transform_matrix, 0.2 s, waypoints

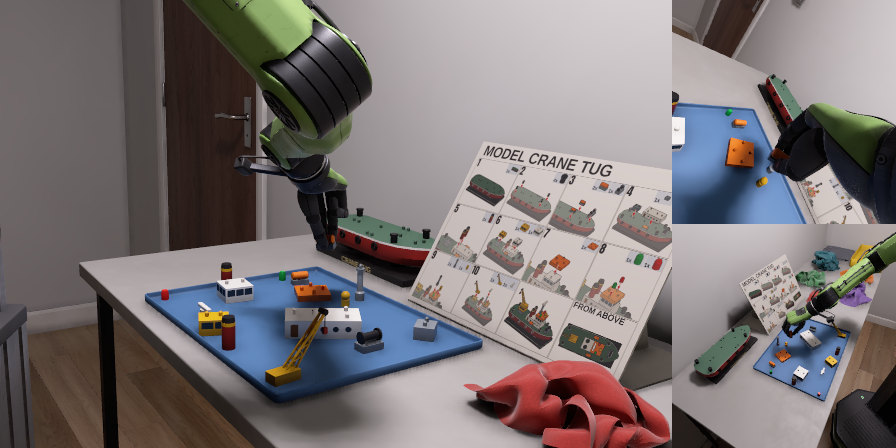R 402 -433 119, 13 -19 -97, 93 -31 19, 7, tips 16 35 124, 23 58 125, 8 57 125, -10 42 56. Base. Camera -745 -390 397, 97 -5 -22, -5 -100 2
matrix: 0.336 0.932 0.135 0.402 0.932 -0.309 -0.188 -0.433 -0.134 0.189 -0.973 0.119; gripper: 0.007; thumb: 0.016 0.035 0.124; index: 0.023 0.058 0.125; middle: 0.008 0.057 0.125; ring: -0.010 0.042 0.056
base: 0.000 0.000 0.000

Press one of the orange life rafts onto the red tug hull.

matrix: 0.469 0.875 0.122 0.445 0.873 -0.438 -0.214 -0.466 -0.134 0.207 -0.969 0.130; gripper: 0.000; thumb: 0.018 0.062 0.113; index: 0.021 0.046 0.120; middle: 0.005 0.044 0.119; ring: -0.010 0.042 0.057
base: 0.000 0.000 0.001
